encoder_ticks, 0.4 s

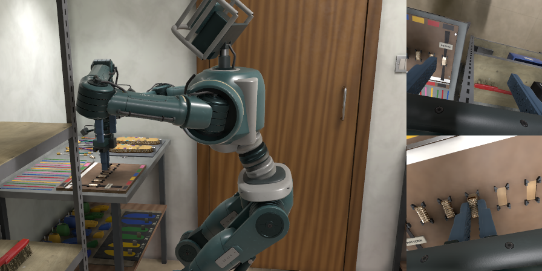R joints 78 33 -89 88 -100 84 -124, 498 -145 39, 0 0 -100, 0 -100 0, 13. L joints 102 30 -85 107 -77 97 -102, 401 81 231, 0 0 -100, 0 100 0, 110. Torso joints 266. Base. Camera -73 1378 582, 12 -96 -26, -99 -12 0
2937,2423,1034,3053,915,3007,636,13,3208,2392,1081,3267,1174,3156,890,110,266,0,0,2048

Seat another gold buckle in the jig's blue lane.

2933,2425,1033,3055,912,3004,636,9,3208,2392,1081,3267,1174,3156,889,110,266,0,0,2048
